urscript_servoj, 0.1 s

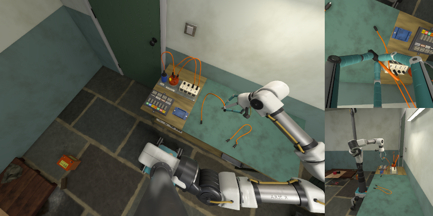R joints 134 58 -112 123 120 -78 -16, 478 -186 341, 6 25 -97, 23 94 25, 12, tips 0 -21 199, 8 0 195, -8 0 195. Torso joints 390. Base. Camera 41 17 1070, 32 18 -93, 47 -88 -1
servoj([2.3381, 1.0173, -1.9510, 2.1449, 2.0965, -1.3573, -0.2757])
rq_move(238)
set_thumb([0.000, -0.021, 0.199])
set_index([0.008, 0.000, 0.195])
set_middle([-0.008, 0.000, 0.195])
set_torso([0.390])
set_base([0.000, 0.000, 0.0000])

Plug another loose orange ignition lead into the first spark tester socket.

servoj([2.2340, 0.8944, -1.9555, 2.1405, 2.0445, -1.2141, -0.2827])
rq_move(237)
set_thumb([0.000, -0.020, 0.199])
set_index([-0.009, -0.003, 0.189])
set_middle([0.008, -0.002, 0.189])
